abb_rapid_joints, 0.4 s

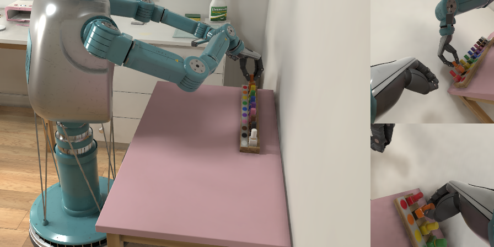R joints 76 17 -59 77 21 -80 47, 700 -130 850, 12 -14 -98, 99 -4 13, 10, tips 15 32 124, 21 59 125, 5 55 125. L joints 87 23 -95 47 7 39 71, 709 47 863, 31 -64 -71, -31 64 -71, 0, tips 14 -43 124, 21 -53 125, 4 -49 125. Torso joints 199. Base. Camera -112 -1529 1560, 31 81 -51, 94 -34 3
T_ROB_R: MoveAbsJ [76.4,16.7,-58.8,76.6,20.5,-80.0,47.5], vmax, fine, tool0;
T_ROB_R: g_MoveTo 9.7;
T_ROB_R: Set_thumb [15.2,32.5,124.2];
T_ROB_R: Set_index [20.7,59.1,124.9];
T_ROB_R: Set_middle [4.5,55.3,125.3];
T_ROB_L: MoveAbsJ [87.4,22.8,-95.1,47.0,6.6,39.0,71.2], vmax, fine, tool0;
T_ROB_L: g_MoveTo 0.0;
T_ROB_L: Set_thumb [14.1,-42.9,123.6];
T_ROB_L: Set_index [21.1,-52.7,125.0];
T_ROB_L: Set_middle [4.0,-49.5,125.0];
Set_torso [199.4];
Set_base [0.0,0.0,0.0];

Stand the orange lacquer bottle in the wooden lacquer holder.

T_ROB_R: MoveAbsJ [76.3,16.3,-59.2,76.1,19.6,-80.1,48.0], vmax, fine, tool0;
T_ROB_R: g_MoveTo 0.0;
T_ROB_R: Set_thumb [16.0,42.6,121.2];
T_ROB_R: Set_index [20.4,49.9,121.9];
T_ROB_R: Set_middle [4.6,54.2,124.3];
T_ROB_L: Set_thumb [13.2,-45.1,122.7];
T_ROB_L: Set_index [20.6,-50.9,124.3];
T_ROB_L: Set_middle [4.2,-48.8,125.2];
Set_base [-0.1,-0.1,0.0];
